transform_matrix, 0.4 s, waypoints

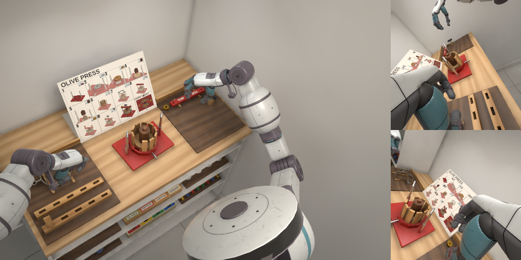R 655 -453 261, 14 10 -98, 80 57 17, 45, tips 22 25 153, 34 90 155, 9 91 154. L 623 143 194, 1 0 -100, -25 97 -1, 15, tips 24 -34 133, 26 -83 136, 9 -54 93. Base. Camera -51 316 1430, 39 -45 -80, -60 -79 15
right matrix: -0.576 0.805 0.143 0.655 0.817 0.567 0.099 -0.453 -0.001 0.174 -0.985 0.261; gripper: 0.045; thumb: 0.022 0.025 0.153; index: 0.034 0.090 0.155; middle: 0.009 0.091 0.154
left matrix: -0.967 -0.254 0.011 0.623 -0.254 0.967 -0.004 0.143 -0.010 -0.006 -1.000 0.194; gripper: 0.015; thumb: 0.024 -0.034 0.133; index: 0.026 -0.083 0.136; middle: 0.009 -0.054 0.093
base: 0.000 0.000 0.000

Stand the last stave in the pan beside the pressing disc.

right matrix: -0.576 0.805 0.142 0.655 0.817 0.568 0.098 -0.453 -0.002 0.173 -0.985 0.261; thumb: 0.021 0.025 0.153
left matrix: -0.997 -0.078 0.004 0.570 -0.078 0.997 -0.008 0.274 -0.003 -0.008 -1.000 0.155; middle: 0.009 -0.055 0.093
